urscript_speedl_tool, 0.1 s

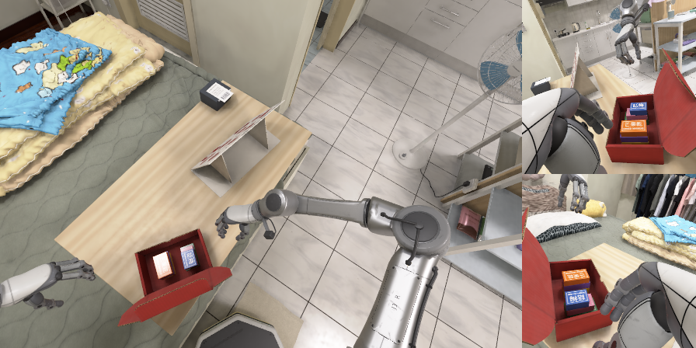R -10 827 161, -14 92 -37, -96 -3 28, 33, tips 14 26 134, 25 75 135, 7 75 135, -11 75 131. L -425 786 -2, 33 93 -16, -64 10 -76, 79, tips 11 -4 134, 24 -98 136, 7 -100 135, -12 -96 132. Base. Camera 1140, 10 90 43, 99 -11 0

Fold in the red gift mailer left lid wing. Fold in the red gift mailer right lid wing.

speedl(in_tool([0.006, -0.060, 0.023, -0.19, 0.44, 0.49]), a=5) # right
rq_move(180) # right
set_thumb([0.015, 0.091, -0.010]) # right
set_index([-0.010, -0.054, -0.002]) # right
set_middle([0.000, -0.053, 0.001]) # right
set_ring([0.000, -0.016, 0.000]) # right
speedl(in_tool([0.016, 0.046, 0.093, 0.29, 0.34, -0.75]), a=5) # left
rq_move(105) # left
set_thumb([0.004, -0.036, 0.001]) # left
set_index([0.000, 0.037, 0.002]) # left
set_middle([0.000, 0.037, 0.000]) # left
set_ring([0.000, 0.031, -0.001]) # left
set_base([0.000, 0.000, 0.00])
